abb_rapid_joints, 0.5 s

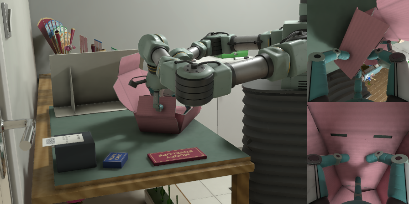R joints 87 21 -96 97 -123 88 82, 511 -21 18, 10 14 -98, -86 51 -1, 75, tips 0 -30 132, 25 14 130, -67 39 147. L joints 77 47 -66 106 -110 96 -4, 491 144 128, 4 -50 -87, 84 -45 30, 45, tips 0 30 133, 27 -15 133, -26 -15 133. Torso joints 242. Base. Camera 91 1405 439, 32 -92 -23, -95 -32 -4
T_ROB_R: MoveAbsJ [87.1,20.5,-96.2,96.8,-123.2,87.9,82.3], vmax, fine, tool0;
T_ROB_R: g_MoveTo 74.8;
T_ROB_R: Set_thumb [0.0,-30.2,132.3];
T_ROB_R: Set_index [25.2,14.2,129.7];
T_ROB_R: Set_middle [-66.5,39.1,146.9];
T_ROB_L: MoveAbsJ [76.8,47.2,-65.7,105.8,-109.6,95.5,-3.9], vmax, fine, tool0;
T_ROB_L: g_MoveTo 44.6;
T_ROB_L: Set_thumb [0.0,30.1,132.7];
T_ROB_L: Set_index [26.6,-15.1,132.8];
T_ROB_L: Set_middle [-26.5,-14.5,132.7];
Set_torso [242.3];
Set_base [0.0,0.0,0.0];

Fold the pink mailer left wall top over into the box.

T_ROB_R: MoveAbsJ [86.7,20.0,-97.1,96.3,-124.1,87.7,82.5], vmax, fine, tool0;
T_ROB_R: g_MoveTo 71.6;
T_ROB_R: Set_thumb [0.0,-29.8,132.7];
T_ROB_R: Set_index [26.3,14.6,133.0];
T_ROB_R: Set_middle [-59.4,37.7,148.8];
T_ROB_L: MoveAbsJ [77.6,39.9,-66.1,108.3,-114.8,93.7,6.8], vmax, fine, tool0;
T_ROB_L: g_MoveTo 42.8;
T_ROB_L: Set_thumb [0.0,30.3,133.2];
T_ROB_L: Set_index [24.2,-13.4,131.9];
T_ROB_L: Set_middle [-26.6,-14.7,132.9];
